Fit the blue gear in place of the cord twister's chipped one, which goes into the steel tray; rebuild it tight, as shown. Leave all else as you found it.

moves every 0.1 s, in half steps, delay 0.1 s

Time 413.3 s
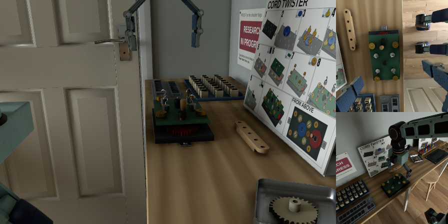C518 R495519429500600500404500472138e413428407

hold
hold
hold
hold
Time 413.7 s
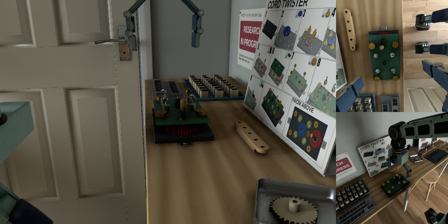C518 R495519429500600500404500472138e413428407

done
